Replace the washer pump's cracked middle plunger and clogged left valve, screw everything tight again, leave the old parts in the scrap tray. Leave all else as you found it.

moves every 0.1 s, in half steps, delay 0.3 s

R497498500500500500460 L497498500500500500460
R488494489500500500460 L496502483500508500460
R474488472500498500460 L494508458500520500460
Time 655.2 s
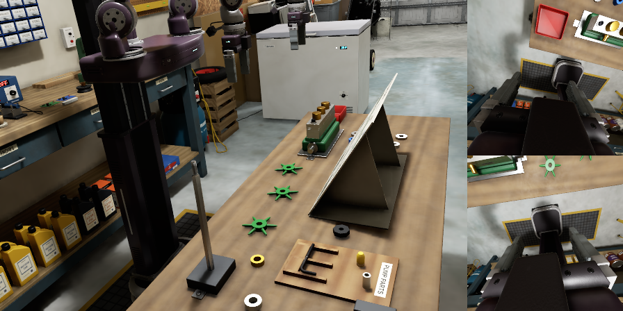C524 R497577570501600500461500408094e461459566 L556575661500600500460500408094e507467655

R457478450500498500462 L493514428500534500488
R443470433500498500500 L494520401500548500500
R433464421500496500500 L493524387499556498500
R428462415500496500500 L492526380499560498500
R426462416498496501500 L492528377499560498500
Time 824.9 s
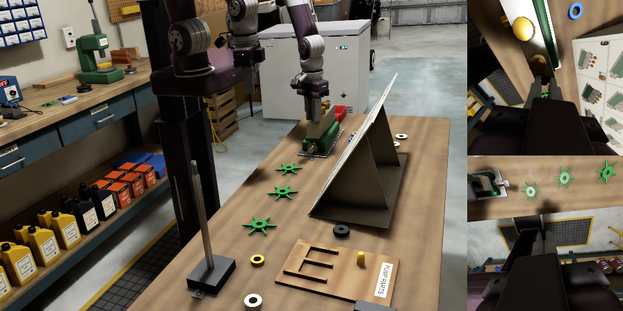C524 R505581538500600500463500407005e473469567 L553618569500600500567500426017e535502604

hold
L500498503500496500500
hold
hold
L500498503499514498483
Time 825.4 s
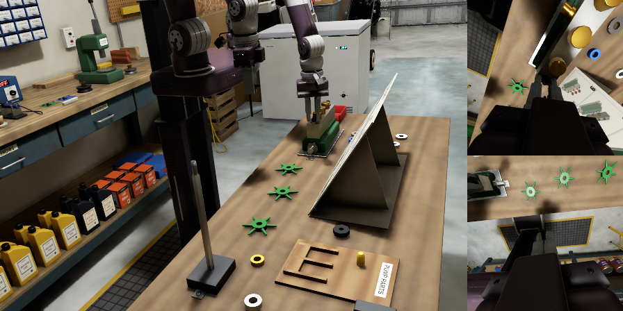C524 R505581538500600500463500407005e473469567 L553618569500600500600500492017e535503604

L500500503499534498500
L498500504500568500500
L500500503500600500500
L500500503500616500500
L500500503500618500500
L500500503500618500500
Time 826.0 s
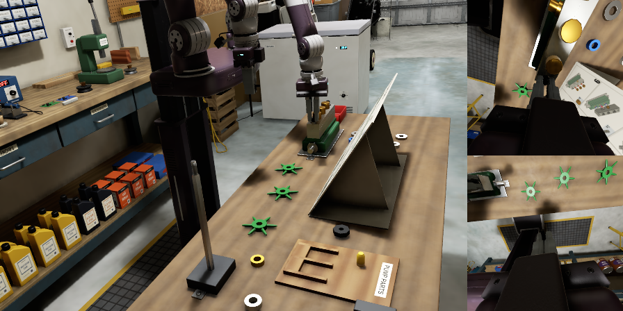C524 R505581538500600500463500407005e473469567 L553618569500600500594500466010e534502604

L500500503500618500500
L501500502500618500500
L501500502500618500500
L501500502500618500500
L500500500500618500500
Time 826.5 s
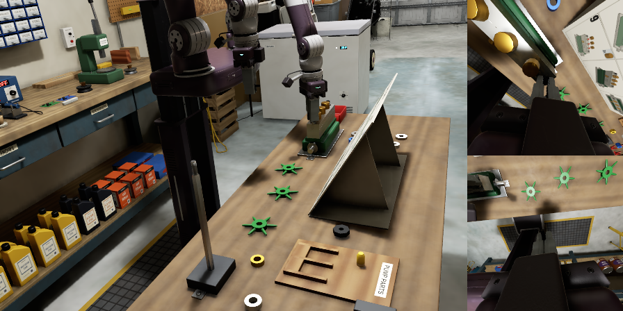C524 R505581538500600500463500407005e473469567 L553618570500600500514500401010e534502604

L500500500500618500500
L500500500500618500500
L500500500500618500500
L499500498499620498500
L499500498499618498500
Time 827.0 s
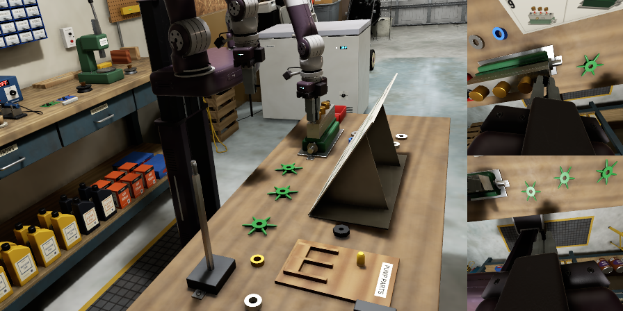C524 R505581539500600500463500407005e473469567 L553618570500600500418500443010e534503604

L499500498500618500500
Re500502500 L499500498500620500500e503498495
L497500500498620501500
L497500500498618501500
L497500500500618500500
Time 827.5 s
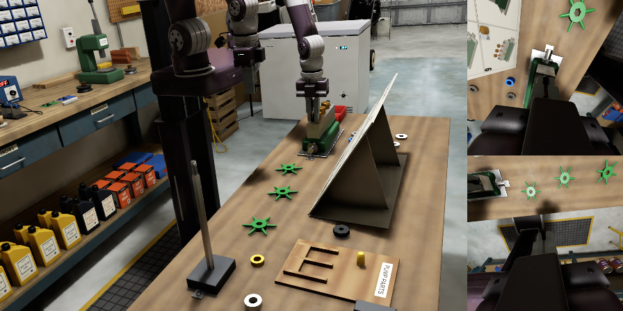C524 R505581539500600500463500407005e473469567 L553618570500600501412500547010e534503604

L497500500500618500500
L496500501498618501500
L496500501498618501500
L496500501500610500500
L497500503500570500500
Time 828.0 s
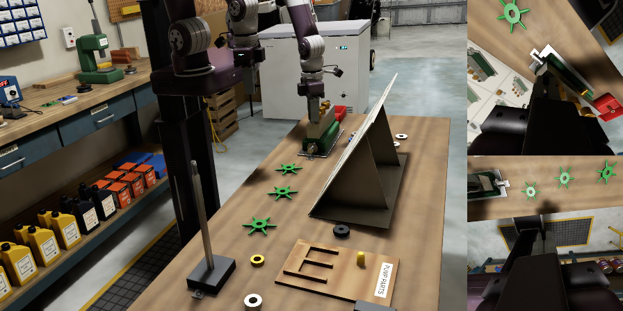C524 R505581538500600500463500407005e473469567 L553618570500600501502499600010e535503603

hold
L497500503
hold
L497500503498498501510
L496500501498486501507
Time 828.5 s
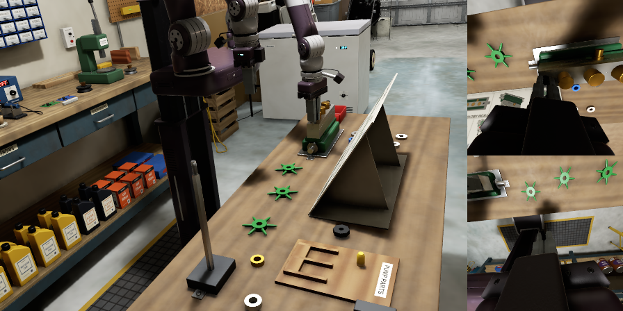C524 R505581538500600500463500407005e472469567 L553618569500600500570499572010e535502603

L496498501500468500500
L498496501500432500500
L500498503500400500500
L500500503500384500500
L498498501500382500500
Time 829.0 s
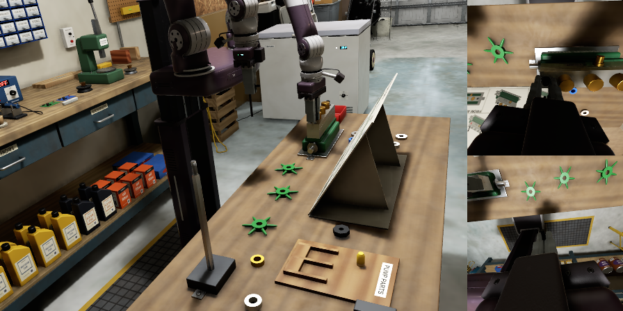C524 R505581538500600500463500407005e472469567 L553618569500600500557500582017e535503603

L498498501500382500500
L498498501500382500500
L500498503500382500500
L500498503500382500500
L500498503500380500500
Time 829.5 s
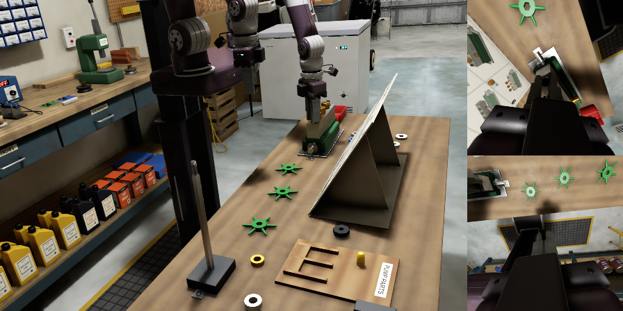C524 R505581538500600500463500407005e473469567 L553618569500600500455500589017e535503603

L498498501500380500500
L497498503500382500500
L498498504500382500500
L500498503500382500500
L500498503500382500500
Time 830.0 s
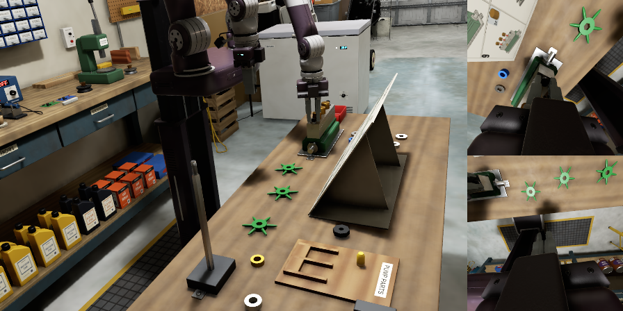C524 R505581538500600500463500407005e473469567 L553618569500600500400500500017e535503604

L498500501500382500500
L498498501500382500500
L498498504500382500500
L500498503500382500500
L500498503500380500500
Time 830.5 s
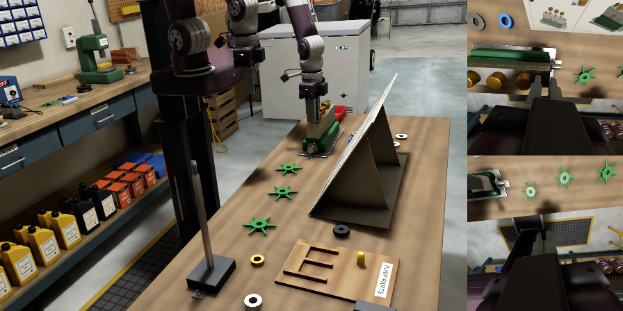C524 R505581538500600500463500407005e473469567 L553619569500600500454500411017e534503604

L498498501499382498500
L498498501499382498500
L498498501499382498500
L500498503500382500500
L500498503500390500500
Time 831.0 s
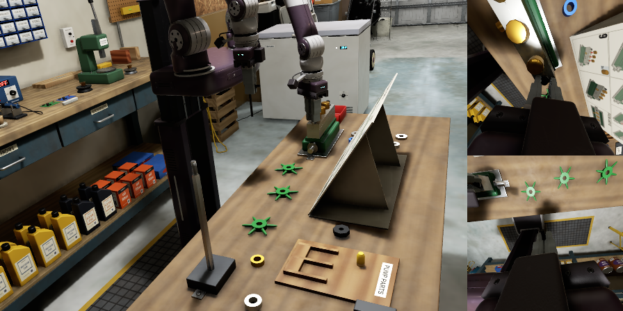C524 R505581538500600500463500407005e473469567 L553618569500600500558500419017e534503604

L500498503500430500500
hold
L498498501499496498500
hold
hold
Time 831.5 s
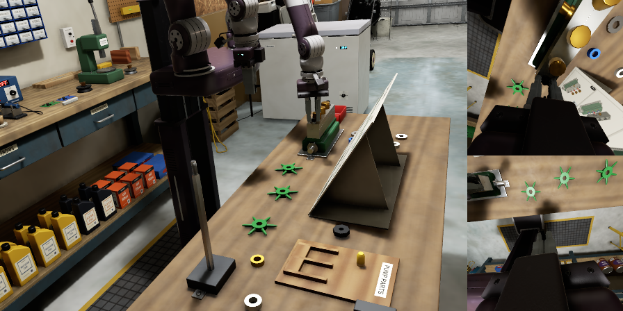C524 R505581538500600500463500407005e473469567 L553618569500600501600500491017e534503604

L498500504500514500482
L499500506500534500500
L498500504500568500500
L498500504500600500500
L500500503501614502500
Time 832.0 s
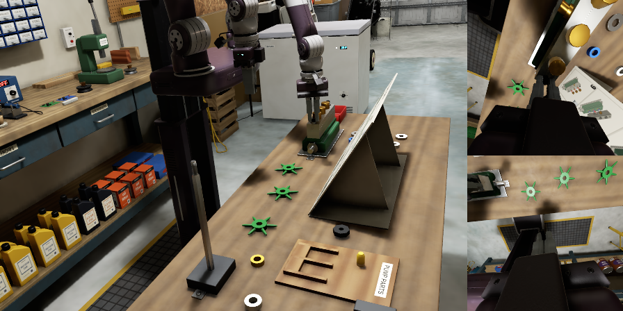C524 R505581538500600500463500407005e473469567 L553618569501600500599500485011e534503604

L501500504501618502500
L501500504500618500500
Re500502500 L503500503500618500500e503496495
L501500502500620500500
L501500502500618500500
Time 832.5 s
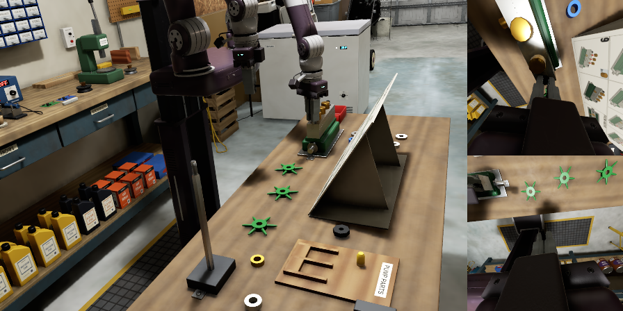C524 R505581538500600500463500407005e473469567 L553618569500600500545500411010e534503604

L503500500500618500500
L503500500500618500500
L502500499500618500500
L502500499500618500500
L500500497500618500500
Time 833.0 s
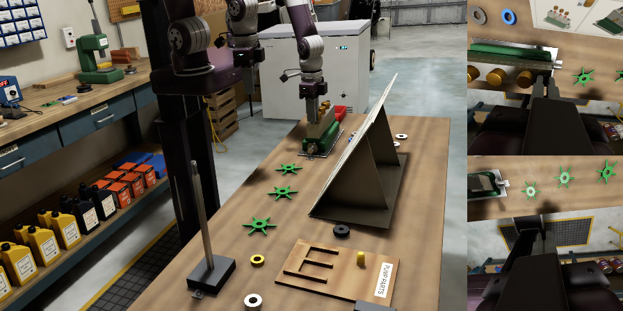C524 R505581539500600500463500407005e472469567 L553618570500600500441500419010e535502603

L500500497497618500500
L500500497497618500500
L497500497500618500500
L497500497500620500500
L497500497498618501500
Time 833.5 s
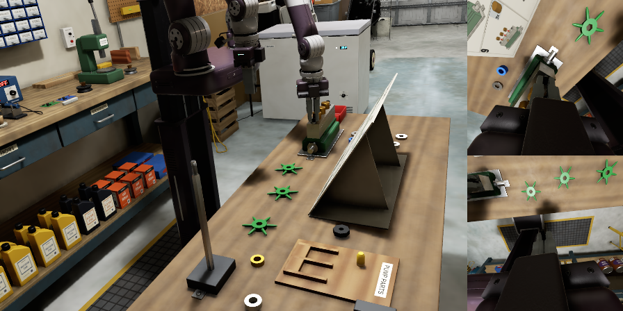C524 R505581539500600500463500407005e472469567 L553618570500600500401500516010e535502603

L496500498498620501500
L496500498497618500500
L494500499498618501500
L494500499498618501500
L496500501498618501500
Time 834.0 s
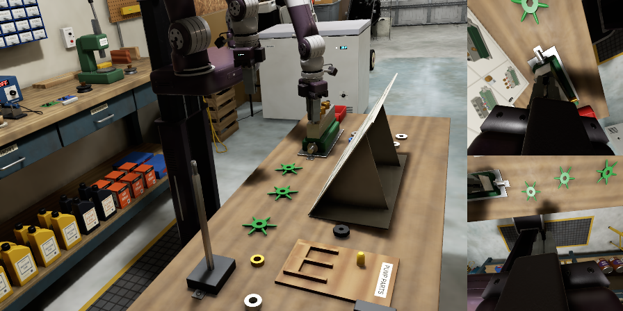C524 R505581538500600500463500407005e472469567 L553619570500600501470499595010e535503603

L496500501500610500500
L496500501500570500500
hold
hold
hold
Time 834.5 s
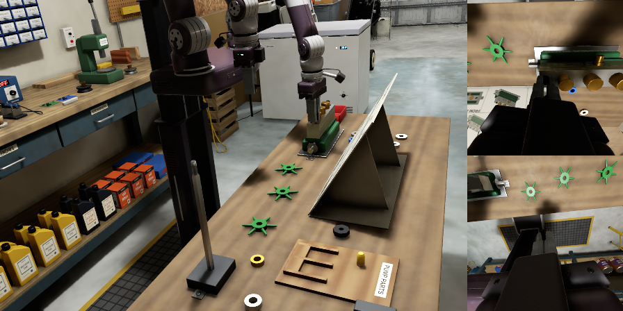C524 R505581538500600500463500407005e472469567 L553619569501600500566499575010e535503603

L498498501500500500500
hold
hold
hold
L498498501500500500500
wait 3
L497498503498486501510
L496500501498466501507
L496500501500432500500
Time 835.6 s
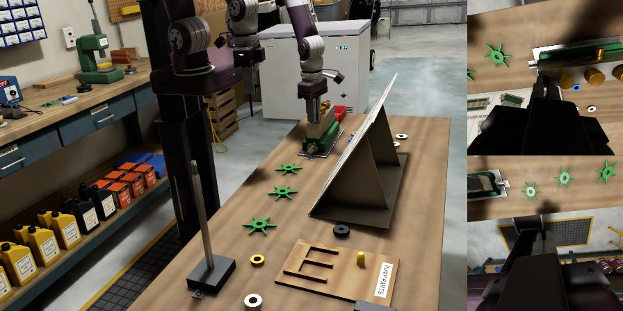C524 R505581538500600500463500407005e472469567 L553619569501600500570499571010e535503603

L497498503500400500500
L498498504500384500500
L500498503500382500500
L498498501500382500500
L498498501500382500500
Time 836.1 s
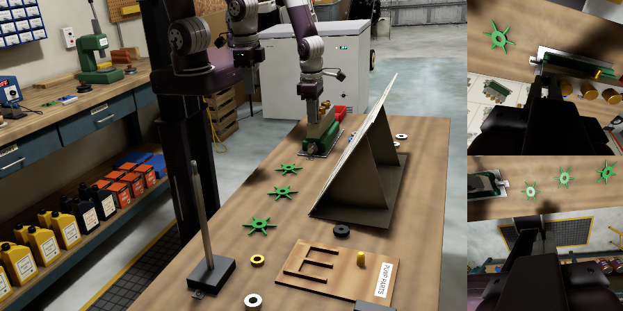C524 R505581538500600500463500407005e472469567 L553619569500600500530500595017e535503603

L500498503500380500500
L500498503500382500500
L498498501500382500500
L498498501500380500500
L500498503500382500500
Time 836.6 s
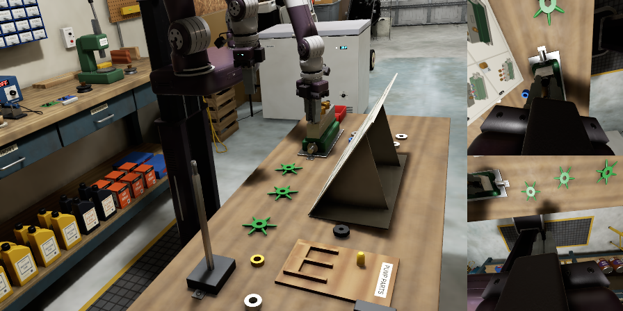C524 R505581538500600500463500407005e472469567 L553619569500600500428500570017e535503603

L500498503500382500500
L500498503500382500500
L497498503500382500500
L497498503500382500500
L500500503500382500500
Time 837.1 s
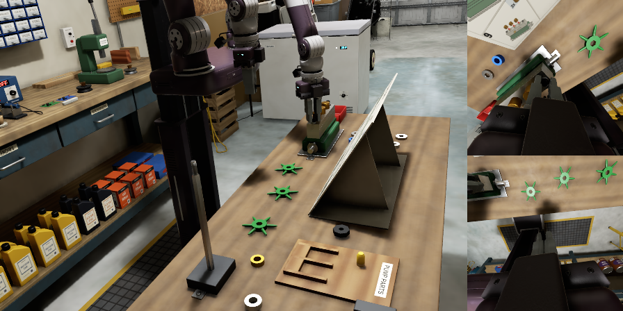C524 R505581538500600500463500407005e472469567 L553619569500600500405500468017e535503603

L500500503499380498500
L500498503499380498500
L498498501500382500500
L498498501500382500500
L500498503500382500500
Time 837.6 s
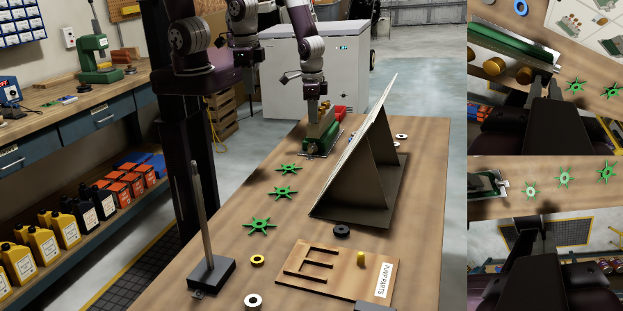C524 R505581538500600500463500407005e472469567 L553619569500600500486500401017e534503603

L500498503499384498500
L498498504499384498500
L497498503500390500500
L498498501500430500500
L498498501499474498500
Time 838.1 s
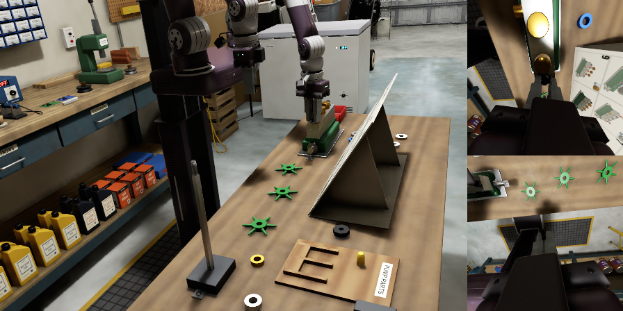C524 R505581538500600500463500407005e472469567 L553619569500600500582500442017e534503604

hold
L500498503500500500500
hold
hold
L500500503500514500482
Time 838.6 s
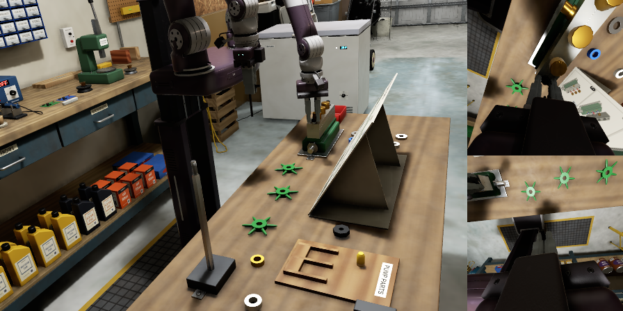C524 R505581538500600500463500407005e472469567 L553619569500600500600500492017e534503604

L500500503500532500500
L498500504500568500500
L500500503500600500500
L500500503500614500500
L500500503498618501500
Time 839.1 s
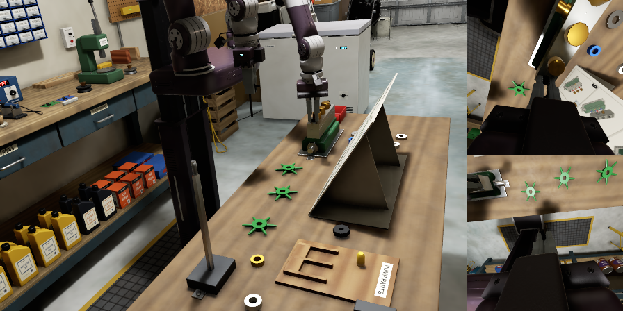C524 R505581538500600500463500407005e472469567 L553619569500600500598500481011e534503604

L500500503500620500500
L501500502500618500500
L501500502500618500500
L501500502500620500500
L503500500500618500500
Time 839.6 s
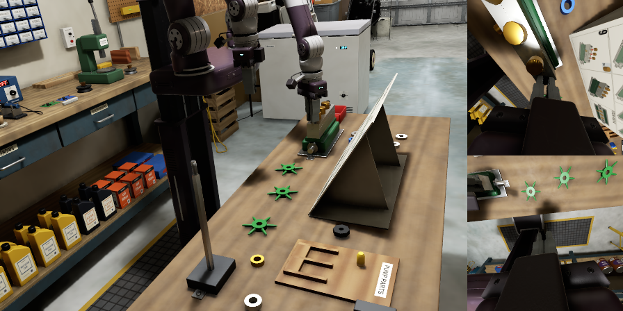C524 R505581538500600500463500407005e472469567 L553619569500600500535500406010e534503604

L502500499500618500500
L502500499500618500500
L502500499500618500500
L500500497500618500500
L500500497497618500500
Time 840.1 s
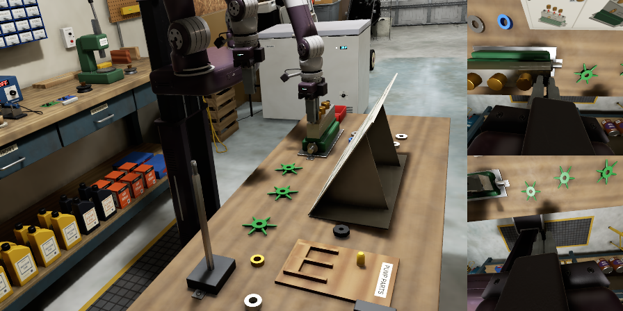C524 R505581539500600500463500407005e472469567 L553619570500600500433500426010e534503604

L500500497497618500500
L497500497499618498500
L497500497500618500500
L497500497500618500500
L496500498498620501500
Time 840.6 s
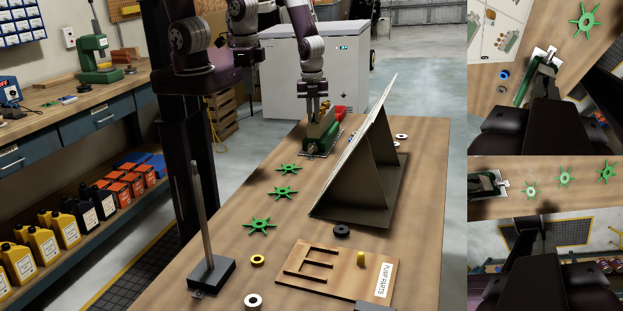C524 R505581539500600500463500407005e472469567 L553619570500600500404500527010e535503604

L496500498498620501500
L496500498498618501500
L498498501500480500500
hold
hold
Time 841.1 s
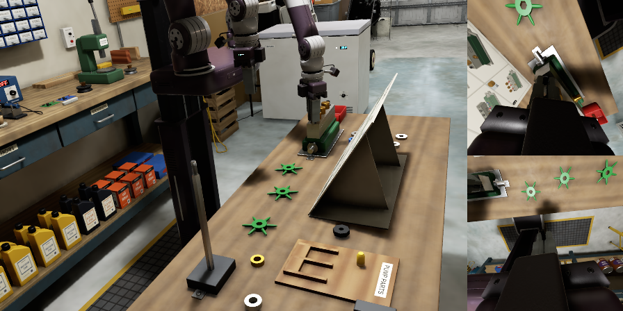C524 R505581538500600500463500407005e472469567 L553619570500600501480499598010e535503604

hold
hold
L498498501500500500510
L498498501500500500506
hold
hold
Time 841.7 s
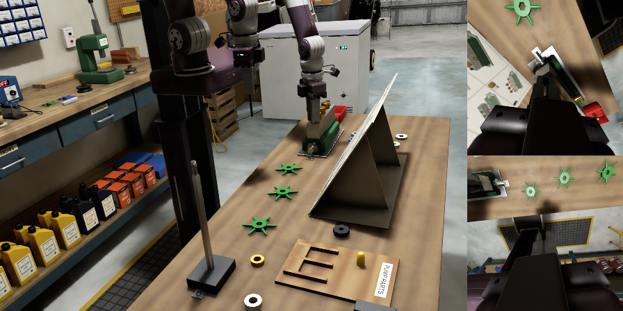C524 R505581538500600500463500407005e472469567 L553619570500600501471499596010e535503604

L500496503
L500480503
L499466506499494498507
L500468510499470498500
L504478515500442500500
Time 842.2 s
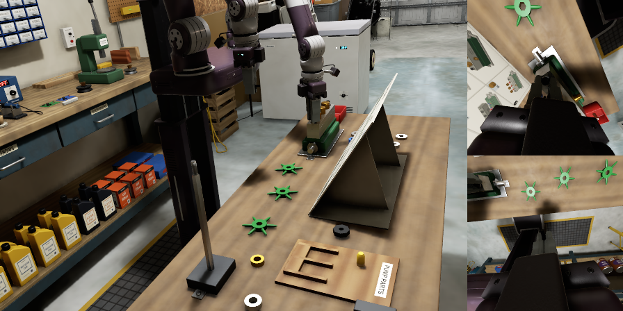C524 R505581538500600500463500407005e472469567 L553618570500600501471499596016e534503604

L509484524500416500500
L514488530500400500500
L515494534500394500500
L515496534500394500500
L515498537500392500500
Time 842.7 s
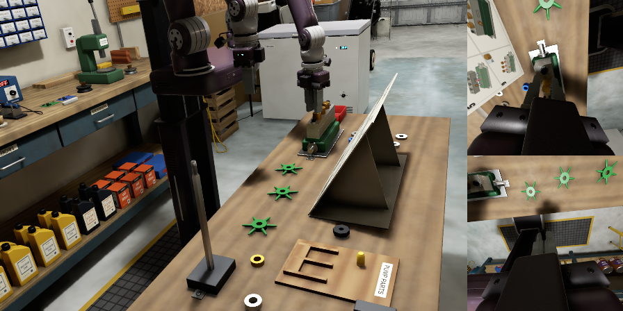C524 R505581538500600500463500407005e472469567 L555612573500600500429500571023e534498608

L515498534500392500500
L513498535500392500500
L515498534500394500500
L515498534500394500500
L513500535500392500500
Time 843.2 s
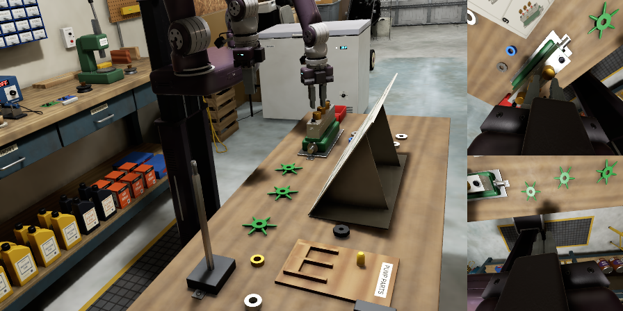C524 R505581538500600500463500407005e472469567 L559611582500600500402500479023e537495613

L513498535500392500500
L515498534500392500500
L515498534500394500500
L513500535500394500500
L515498534500394500500
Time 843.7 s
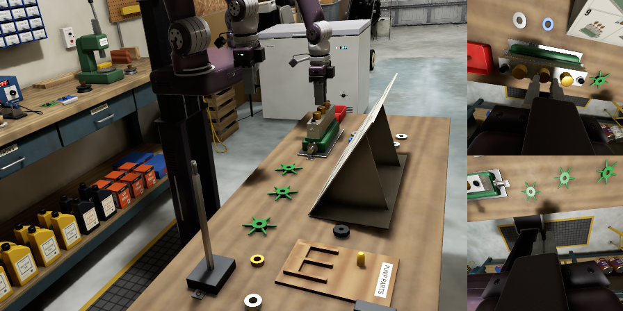C524 R505581538500600500463500407005e472469567 L563611591500600500465500406023e540494618

L515498534500394500500
L515498534500392500500
L513498535500392500500
L515498534500392500500
L515498534500394500500
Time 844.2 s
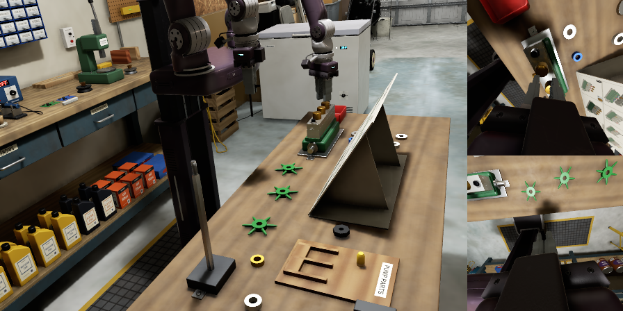C524 R505581538500600500463500407005e472469567 L568611600500600499559500420023e543492623

L514498533502398499500
L511500530502408499500
L509500524500430500500
L505498516500454500500
L502498509500474500500
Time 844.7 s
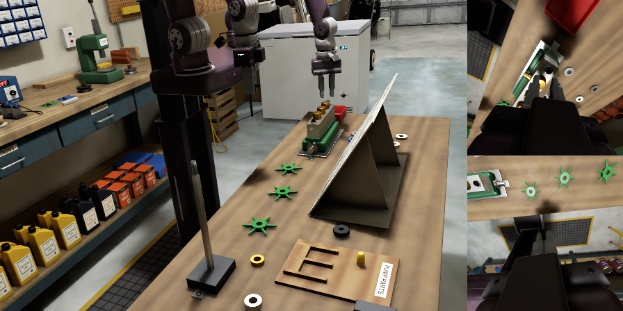C524 R505581538500600500463500407005e472469567 L572611608500600500600500504023e546491628

L499498506500488500500
L500498503500496500500
hold
hold
hold
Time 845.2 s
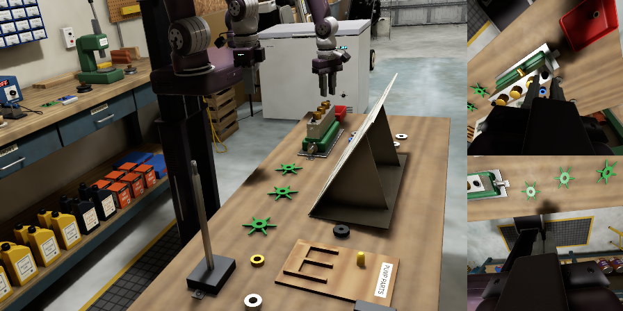C524 R505581538500600500463500407005e472469567 L573611611500600499594500535023e547491630

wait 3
L497510503500498500493
L497520503
L498524501
L500522500502500499500
L498516501
L498510501
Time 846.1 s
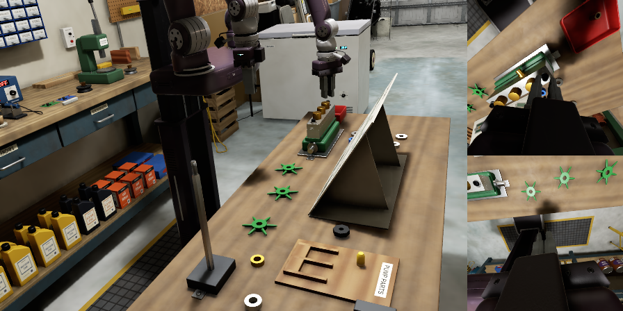C524 R505581538500600500463500407005e472469567 L573613611500600500593500536016e549493629

hold
L498500501500500500483
hold
hold
hold
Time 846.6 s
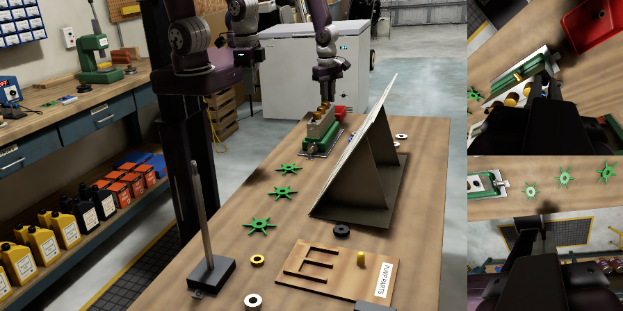C524 R505581538500600500463500407005e472469567 L573618611500600500593500536016e550496628

L500500500500502500500
L500500500499514498500
L500500500499532498500
L500500500500566500500
L498500501500600500500
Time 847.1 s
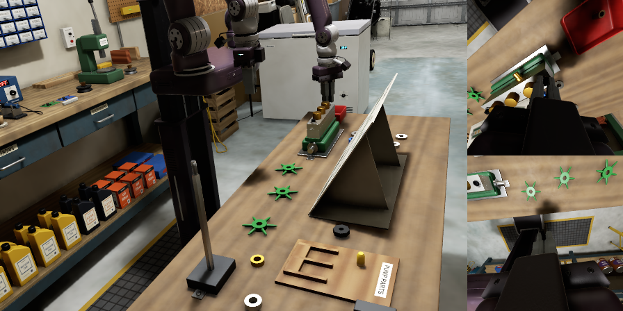C524 R505581538500600500463500407005e472469567 L573618611500600501594500535010e550496628

L498500501500616500500
L498500501500618500500
L497500500500618500500
L497500500501618502500
L497500500501618502500
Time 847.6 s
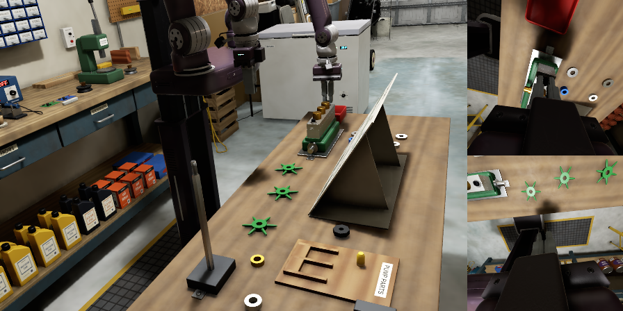C524 R505581539500600500463500407005e472469567 L573618611501600500591500458010e550496628

L497500500500618500500
L497500503500618500500
L497500503500620500500
L497500503501620502500
L497500503501618502500
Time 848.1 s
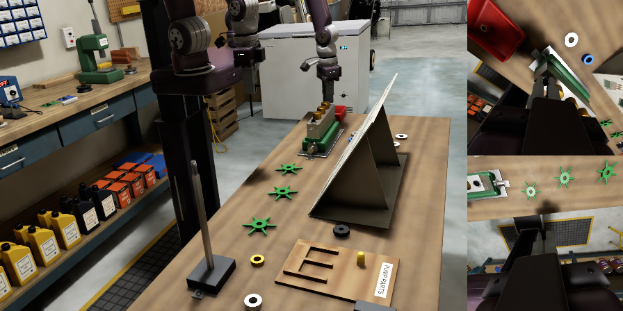C524 R505581539500600500463500407005e472469567 L573618611501600500505500400010e550496628

L497500503500618500500
L497500503500618500500
L497500503500618500500
L497500503500618500500
L498500504500618500500
